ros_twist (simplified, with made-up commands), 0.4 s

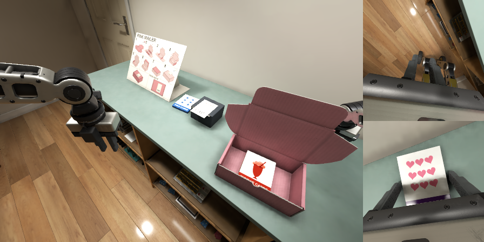R 549 -618 822, 34 -37 -87, -74 -67 0, 110. L 388 223 933, 0 0 -100, 1 -100 0, 26. Base. Head 0 44. Camera 122 1 1296, 72 1 -69, 1 -100 0

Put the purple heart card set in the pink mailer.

right_twist: {linear: {x: 0.000, y: 0.001, z: -0.008}, angular: {x: 0.00, y: 0.00, z: 0.00}}
right_gripper: {position: 0.086}
left_twist: {linear: {x: 0.000, y: 0.000, z: 0.000}, angular: {x: 0.00, y: 0.00, z: 0.00}}
left_gripper: {position: 0.026}
cmd_vel: {linear: {x: 0.000, y: 0.000}, angular: {z: 0.000}}
head: {pan: 0.00, tilt: 0.00}
